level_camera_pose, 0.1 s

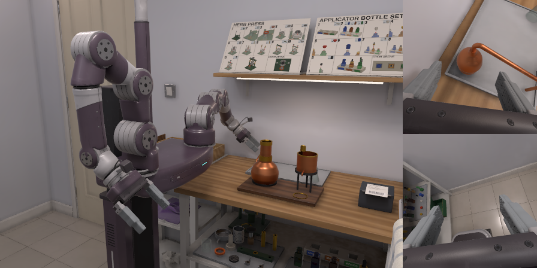R -129 405 792, 70 68 -23, -50 23 -84, 94. L 307 489 1774, 72 66 -21, -27 0 -96, 91. Base. Camera 591, 0 23 97, 100 0 0
R468601448570568477450523416094 L577622694572566479473500404091 B500500500

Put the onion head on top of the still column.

L578624693572566480473500404091
